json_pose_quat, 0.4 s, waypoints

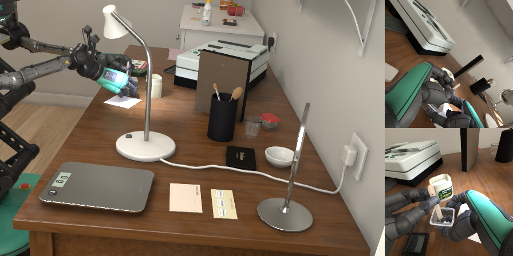R 509 46 19, 21 68 -70, 96 -28 2, 32, tips 15 21 124, 24 67 125, 7 68 125, -10 43 56, -22 42 51. L 505 65 91, 55 -83 -10, -84 -55 2, 0, tips 15 -42 124, 24 -54 125, 7 -53 125, -11 -43 56, -22 -42 51. Base. Camera 737 -1382 529, 1 91 -41, 100 3 9
{"right": {"position": [0.509, 0.046, 0.019], "rotation": [0.224, -0.734, -0.559, -0.314], "gripper": 0.032, "thumb": [0.015, 0.021, 0.124], "index": [0.024, 0.067, 0.125], "middle": [0.007, 0.068, 0.125], "ring": [-0.010, 0.043, 0.056], "little": [-0.022, 0.042, 0.051]}, "left": {"position": [0.505, 0.065, 0.091], "rotation": [0.323, 0.657, -0.347, 0.586], "gripper": 0.000, "thumb": [0.015, -0.042, 0.124], "index": [0.024, -0.054, 0.125], "middle": [0.007, -0.053, 0.125], "ring": [-0.011, -0.043, 0.056], "little": [-0.022, -0.042, 0.051]}, "base": [0.000, 0.000, 0.000]}

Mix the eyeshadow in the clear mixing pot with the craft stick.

{"right": {"position": [0.509, 0.047, 0.019], "gripper": 0.017, "thumb": [0.016, 0.042, 0.119], "index": [0.023, 0.058, 0.123], "middle": [0.006, 0.059, 0.121], "ring": [-0.010, 0.042, 0.056], "little": [-0.021, 0.042, 0.051]}, "left": {"position": [0.508, 0.065, 0.090], "rotation": [0.312, 0.632, -0.358, 0.613], "thumb": [0.016, -0.060, 0.117], "index": [0.022, -0.047, 0.122], "middle": [0.006, -0.045, 0.121]}}
